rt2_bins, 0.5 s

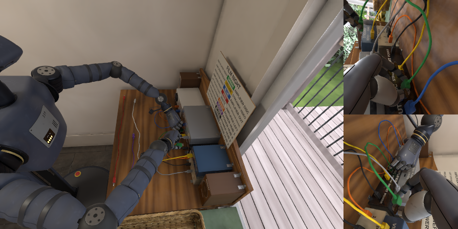R 650 8 139, 64 4 -76, -2 100 4, 7, tips 14 31 124, 15 61 126, 7 45 64, -10 43 57, -22 41 52. L 698 179 43, 64 -4 -76, -1 100 -6, 5, tips 16 -33 125, 23 -61 127, 7 -45 62, -11 -43 56, -22 -42 51. Base. Camera 501 -439 870, 14 66 -74, 99 -12 9

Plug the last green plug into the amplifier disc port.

0 128 128 128 128 128 128 255 128 128 128 128 128 128 128 128 128 128 128 128 128 128 128 128 128 128 128 128 128 255 129 126 127 129 130 127 128 128 128 128 128 128 128 128 128 128 128 128
